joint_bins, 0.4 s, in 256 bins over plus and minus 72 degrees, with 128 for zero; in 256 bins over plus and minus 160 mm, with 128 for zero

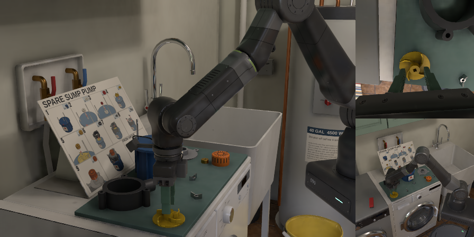R joints -11 54 72 0 54 37, 642 51 54, 0 0 -100, -42 -91 1, 40. Torso joints 503. Camera 855 976 530, -24 -93 -27, -97 25 -1

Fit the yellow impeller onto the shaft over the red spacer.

128 130 128 128 126 128 92 128
